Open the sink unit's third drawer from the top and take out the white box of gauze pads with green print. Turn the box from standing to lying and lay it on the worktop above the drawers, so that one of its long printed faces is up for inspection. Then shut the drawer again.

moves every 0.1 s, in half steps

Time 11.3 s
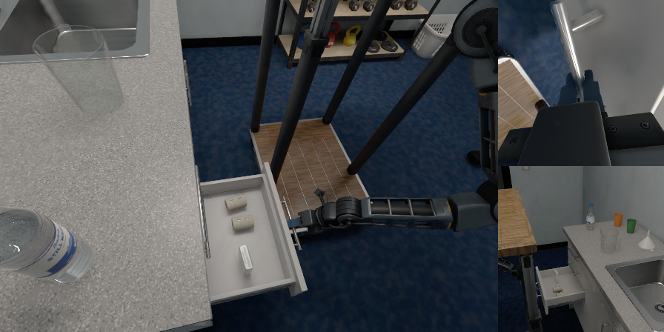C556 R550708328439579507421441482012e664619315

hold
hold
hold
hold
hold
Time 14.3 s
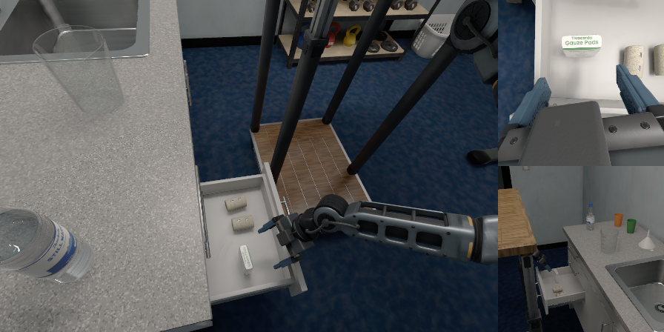C556 R526676300450586488461490592094e628580282

R480504495479522500500e487520506
R488502498487514499500e491510504
R494500499
hold
hold
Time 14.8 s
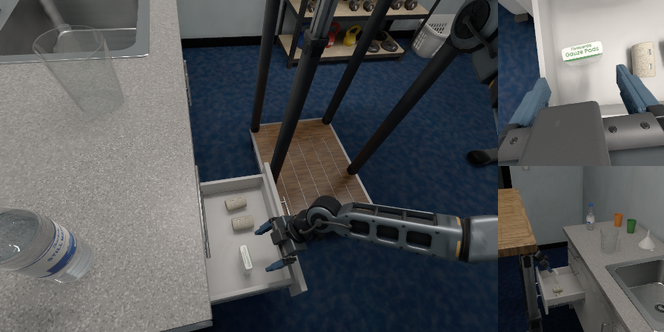C556 R523678298449585485472500596094e626582283

R490510501
R479528500498498499500
R467548497
R461556496500498500500
R464554495
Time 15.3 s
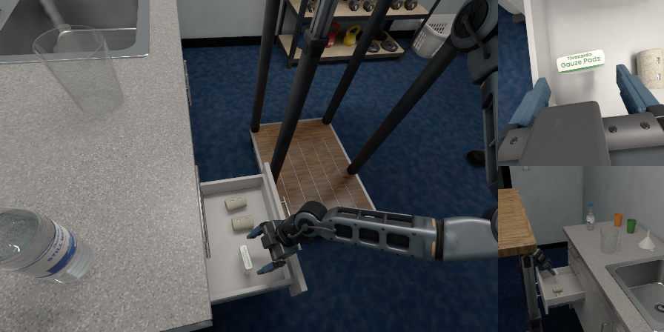C556 R516687298449585484471500596094e618589286

R469546494
R475536495
R483524497
R491512499
hold
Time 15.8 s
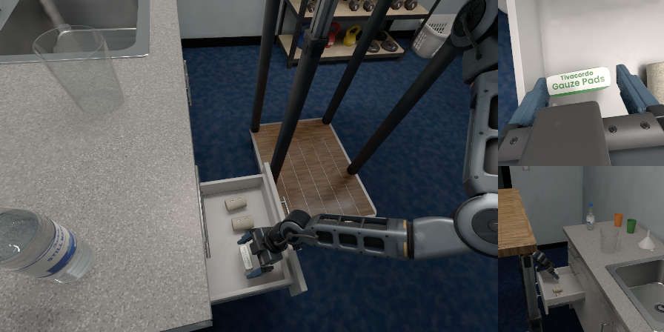C556 R510696296449585485471500596094e611594290

hold
R502496501499500502495
hold
hold
hold
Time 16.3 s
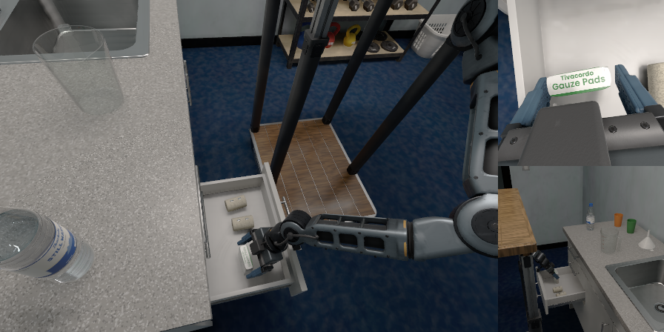C556 R510696296449584484471500596089e612595290

R500496500500500500495
hold
R499496502498500499495
hold
R501496503500500500495
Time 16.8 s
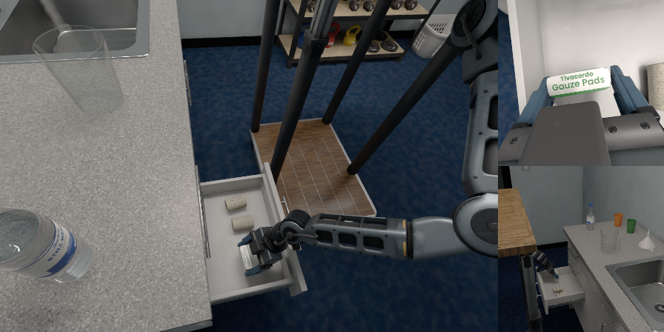C556 R510696296449584484471501596079e612595290

hold
R502498501500500500495
R500498500
R500498500500500500495
hold
R500498500500500500505
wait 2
